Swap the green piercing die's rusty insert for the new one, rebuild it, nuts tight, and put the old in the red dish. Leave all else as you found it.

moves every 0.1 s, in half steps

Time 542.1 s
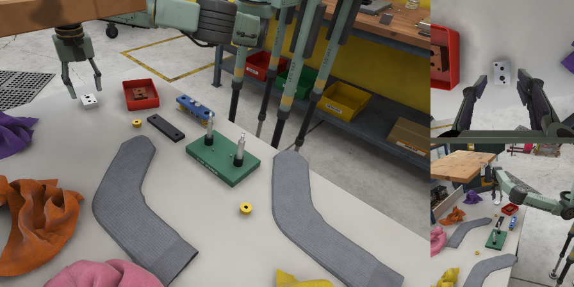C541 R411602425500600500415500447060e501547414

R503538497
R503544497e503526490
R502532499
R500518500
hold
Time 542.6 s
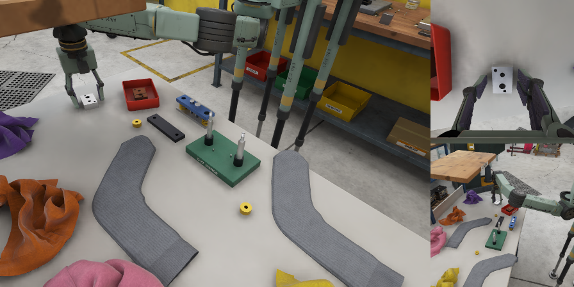C541 R412610424500600500416500446060e501552413

hold
R500500500500500500467
hold
hold
hold
hold
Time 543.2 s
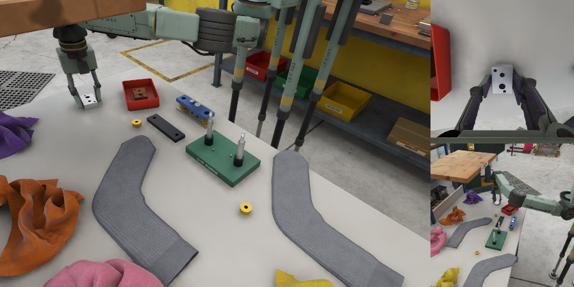C541 R412610424500600500416500446039e501552413

hold
hold
hold
hold
hold
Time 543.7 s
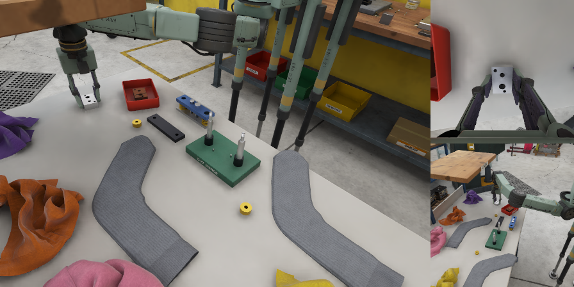C541 R412610424500600500416500446038e501552413

R506478498500508500500
R515458493500520500500
R541446478500548500500
R570448464500574500500
R590460453500586500500
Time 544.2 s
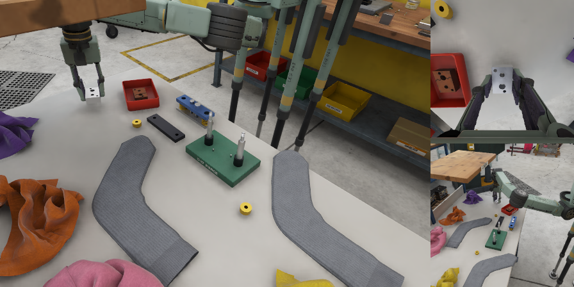C541 R419601420500600500403500475038e509549411

R596470453500584500500
R590458455501578497500
R585438457501574497500
R583430457499572498500
R586438456500570500500e571502497
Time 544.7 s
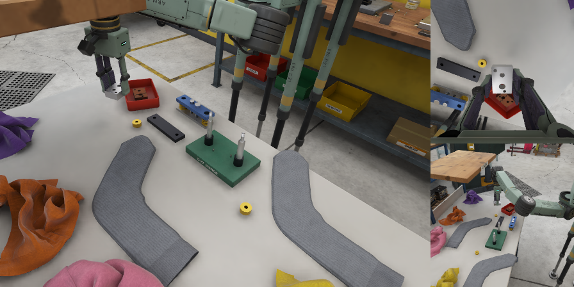C541 R442589409500600500409500542038e530548408

R590446455500570500500e577494503
R593454451501572497500e578484512
R599460450499574498500e581486515
R599466450500574500500e582486519
R597476450500572500500e579492520
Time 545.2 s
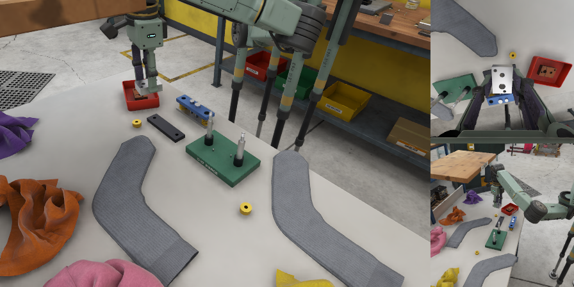C541 R466578396499600500452500588038e551546410

R601480449499572498500e577486527
R601488449499574498500e572496526
R601490449499576498500e570490531
R601498449500578500500e565496531
R601502449500582500500e561498530
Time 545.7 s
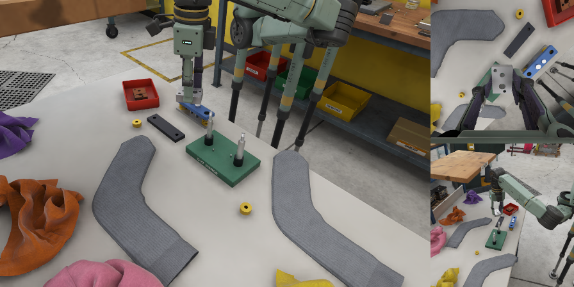C541 R492575383500600500516500599038e570544417

R601512449500590500500e558510527
R588522453499588498500e548510524
R559548469499562498500e539524514
R525572487499530498500e527534504
R505590496e521538499
